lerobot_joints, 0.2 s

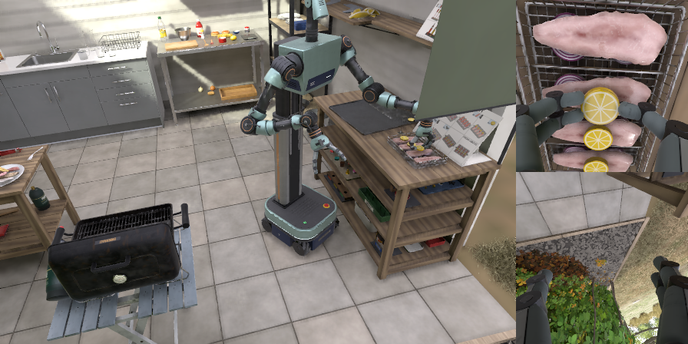R joints -20 33 136 19 -78 -32, 429 -299 961, 57 0 -82, 46 83 32, 126, tips 0 -75 146, 12 74 147, -12 74 147. L joints 39 6 52 5 -91 55, 610 297 845, 0 0 -100, -51 -86 0, 38, tips 0 27 130, 12 -28 131, -12 -29 131. Torso joints 784. Base. Camera 1183 -1398 1870, -62 53 -58, 68 73 -6
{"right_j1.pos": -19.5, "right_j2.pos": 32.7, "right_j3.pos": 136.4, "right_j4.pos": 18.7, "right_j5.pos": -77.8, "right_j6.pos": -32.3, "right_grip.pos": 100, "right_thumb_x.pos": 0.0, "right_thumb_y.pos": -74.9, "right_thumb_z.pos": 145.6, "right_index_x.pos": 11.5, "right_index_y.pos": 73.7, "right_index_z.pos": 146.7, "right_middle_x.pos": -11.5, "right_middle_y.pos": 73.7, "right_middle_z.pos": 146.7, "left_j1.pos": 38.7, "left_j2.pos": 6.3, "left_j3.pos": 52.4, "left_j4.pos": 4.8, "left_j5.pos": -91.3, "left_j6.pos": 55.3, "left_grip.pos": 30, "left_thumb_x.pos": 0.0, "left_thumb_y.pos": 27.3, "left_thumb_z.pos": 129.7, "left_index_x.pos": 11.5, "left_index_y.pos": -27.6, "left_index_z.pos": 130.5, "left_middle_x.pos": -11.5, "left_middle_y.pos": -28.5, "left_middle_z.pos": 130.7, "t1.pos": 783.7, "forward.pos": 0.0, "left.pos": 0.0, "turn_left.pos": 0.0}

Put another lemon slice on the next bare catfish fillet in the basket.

{"right_j1.pos": -19.6, "right_j2.pos": 32.8, "right_j3.pos": 136.4, "right_j4.pos": 18.8, "right_j5.pos": -77.8, "right_j6.pos": -32.3, "right_grip.pos": 100, "right_thumb_x.pos": 0.0, "right_thumb_y.pos": -74.9, "right_thumb_z.pos": 145.6, "right_index_x.pos": 11.5, "right_index_y.pos": 73.6, "right_index_z.pos": 146.8, "right_middle_x.pos": -11.5, "right_middle_y.pos": 73.6, "right_middle_z.pos": 146.8, "left_j1.pos": 39.2, "left_j2.pos": 6.1, "left_j3.pos": 49.0, "left_j4.pos": 4.6, "left_j5.pos": -88.0, "left_j6.pos": 55.1, "left_grip.pos": 18, "left_thumb_x.pos": 0.0, "left_thumb_y.pos": 22.6, "left_thumb_z.pos": 128.0, "left_index_x.pos": 11.5, "left_index_y.pos": -24.1, "left_index_z.pos": 129.6, "left_middle_x.pos": -11.5, "left_middle_y.pos": -24.0, "left_middle_z.pos": 129.6, "t1.pos": 783.7, "forward.pos": -0.1, "left.pos": -0.1, "turn_left.pos": 0.0}
